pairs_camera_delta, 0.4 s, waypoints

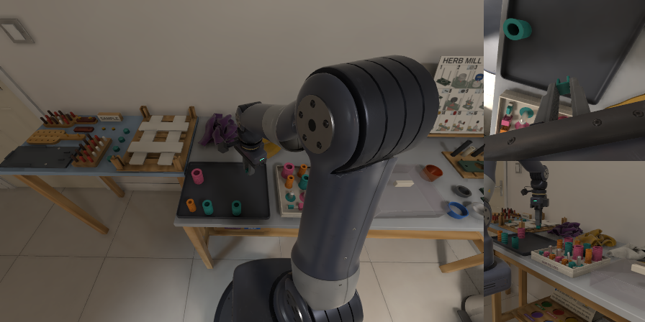R 24 27 689, 0 63 77, -58 -63 52, 18. Base. Head 0 50. Camera 1472, 0 -64 -77

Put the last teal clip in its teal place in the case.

position x=+94 y=+48 z=-37 rotation rx=-0.2 ry=+16.3 rz=+19.3 grip=-6 | base forward=+0 left=+0 turn_left=+0.0
